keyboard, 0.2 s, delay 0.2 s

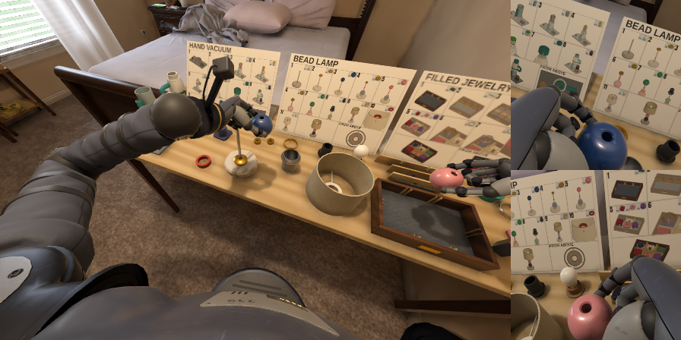R 436 317 218, -65 67 37, 49 0 87, 30, tips 15 16 124, 15 77 125, 6 45 63, -10 43 56, -22 42 51. L 12 280 366, 75 64 13, 17 0 -99, 35, tips 15 -13 124, 15 -81 125, 6 -45 63, -10 -43 56, -22 -42 51. Base. Camera 507, 0 79 61, 100 0 0

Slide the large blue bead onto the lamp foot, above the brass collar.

R> x15 L> a24 r7 w19 e3 x15
